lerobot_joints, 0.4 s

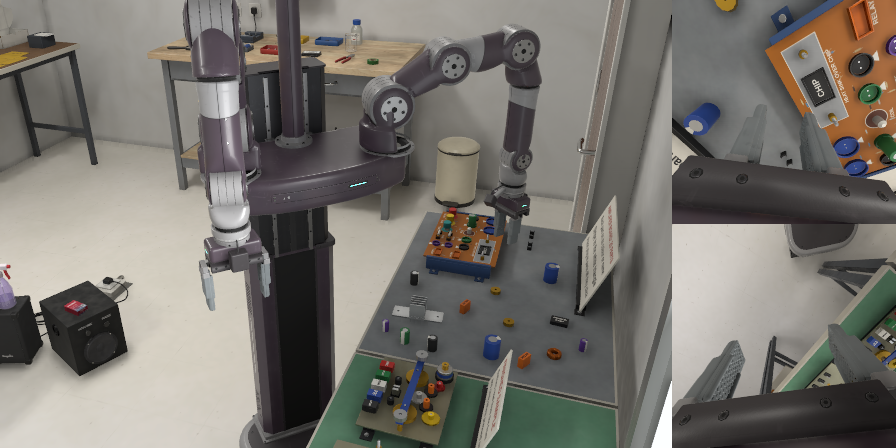R joints 16 16 27 125 0 12 -16, 320 -260 245, 0 0 -100, 0 100 0, 94. L joints 77 57 13 110 9 0 11, 137 510 96, 0 0 -100, -99 -12 0, 39. Torso joints 908. Base. Camera 1322 -490 938, -81 35 -47, 40 91 -1
{"right_j1.pos": 15.5, "right_j2.pos": 16.4, "right_j3.pos": 26.9, "right_j4.pos": 124.6, "right_j5.pos": 0.1, "right_j6.pos": 12.1, "right_j7.pos": -15.6, "right_grip.pos": 100, "left_j1.pos": 76.6, "left_j2.pos": 56.9, "left_j3.pos": 12.8, "left_j4.pos": 110.3, "left_j5.pos": 9.0, "left_j6.pos": -0.1, "left_j7.pos": 11.1, "left_grip.pos": 41, "t1.pos": 908.4, "forward.pos": 0.0, "left.pos": 0.0, "turn_left.pos": 0.0}

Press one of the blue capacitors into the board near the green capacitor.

{"right_j1.pos": 15.6, "right_j2.pos": 16.4, "right_j3.pos": 26.9, "right_j4.pos": 124.6, "right_j5.pos": 0.2, "right_j6.pos": 12.2, "right_j7.pos": -15.7, "right_grip.pos": 100, "left_j1.pos": 67.1, "left_j2.pos": 67.2, "left_j3.pos": 2.2, "left_j4.pos": 97.0, "left_j5.pos": 0.3, "left_j6.pos": 13.7, "left_j7.pos": 58.5, "left_grip.pos": 41, "t1.pos": 908.4, "forward.pos": 0.0, "left.pos": 0.0, "turn_left.pos": 0.0}
